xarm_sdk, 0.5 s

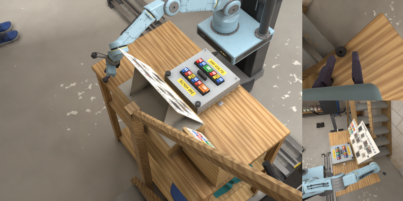R 821 -68 42, 40 -23 -89, -49 -87 0, 39. Base. Camera 1253 1090 1613, -27 -47 -84, -81 59 -6
arm.set_servo_cartesian([821.5, -67.7, 42.1, 179.9, -27.1, -29.6])
arm.set_gripper_position(465)
base.move(0.0, 0.0, 0.0)

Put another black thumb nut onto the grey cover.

arm.set_servo_cartesian([832.4, -64.5, 43.1, 180.0, -27.4, -29.7])
base.move(0.0, 0.1, 0.0)
